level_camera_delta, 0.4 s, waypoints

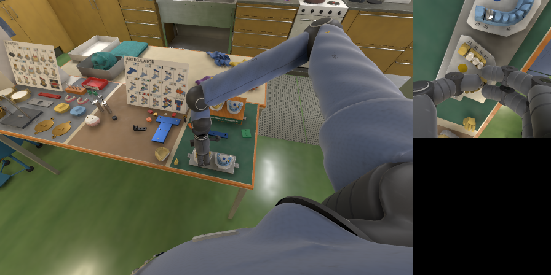R -25 727 431, -1 100 -1, 17 -1 -99, 0, tips 0 -13 159, 15 8 160, -15 10 160. Base. Head -20 52. Camera 767, 0 79 61, 100 0 0

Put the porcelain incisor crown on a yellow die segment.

R500500500500500500506t500496500i500504500m500504500 B500500500
